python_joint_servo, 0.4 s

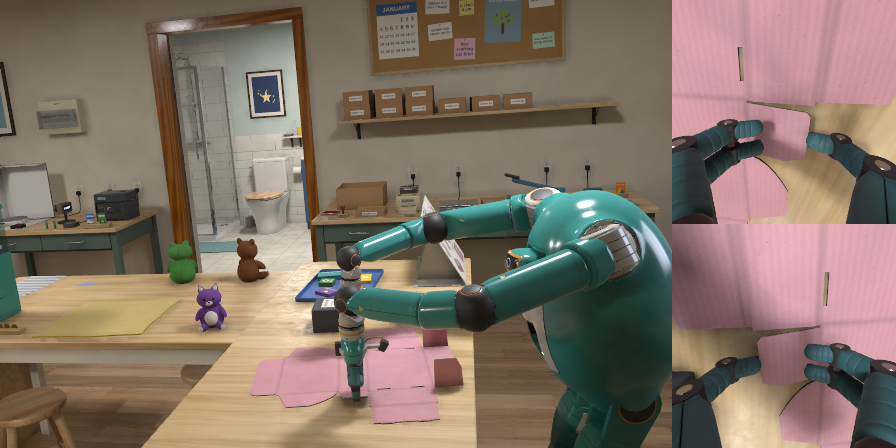R joints 84 36 -71 56 87 -81 -56, 597 -155 24, 0 6 -100, -2 100 6, 42, tips 0 -31 130, 12 27 130, -12 28 131. L joints 78 39 -61 61 80 -85 -53, 589 178 24, 1 -6 -100, -3 100 -6, 41, tips 0 31 130, 12 -28 130, -12 -28 131. Torso joints 478. Base. Camera 523 1587 732, 6 -98 -21, -100 -4 -8
right.servo_j([1.465, 0.632, -1.237, 0.971, 1.519, -1.415, -0.973])
right.gripper.move(0.042)
right.move_thumb(0.000, -0.031, 0.130)
right.move_index(0.012, 0.027, 0.130)
right.move_middle(-0.012, 0.028, 0.131)
left.servo_j([1.366, 0.678, -1.070, 1.061, 1.389, -1.487, -0.920])
left.gripper.move(0.041)
left.move_thumb(0.000, 0.031, 0.130)
left.move_index(0.012, -0.028, 0.130)
left.move_middle(-0.012, -0.028, 0.131)
torso.move(0.478)
base.move(0.000, 0.000, 0.000)

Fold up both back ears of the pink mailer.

right.servo_j([1.474, 0.618, -1.232, 0.969, 1.528, -1.415, -0.970])
right.gripper.move(0.026)
right.move_thumb(0.000, -0.015, 0.123)
right.move_index(0.012, 0.028, 0.131)
right.move_middle(-0.012, 0.027, 0.131)
left.servo_j([1.371, 0.667, -1.060, 1.059, 1.404, -1.483, -0.914])
left.gripper.move(0.026)
left.move_thumb(0.000, 0.017, 0.124)
left.move_middle(-0.012, -0.028, 0.130)
